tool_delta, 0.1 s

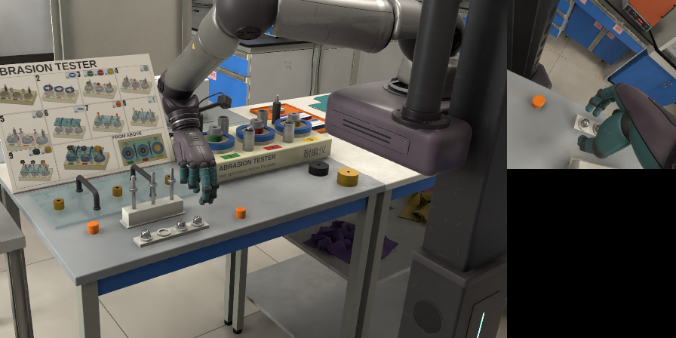R -81 514 1085, 0 100 1, 45 1 -89, 41, tips 15 19 124, 24 74 125, 6 74 125, -10 40 66, -21 39 60. Base. Camera 584, 2 39 92, 100 -6 0

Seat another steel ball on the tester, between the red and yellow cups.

R481519508500499488501t500500500i500500500m500500500r500500500l500500500 B500500500
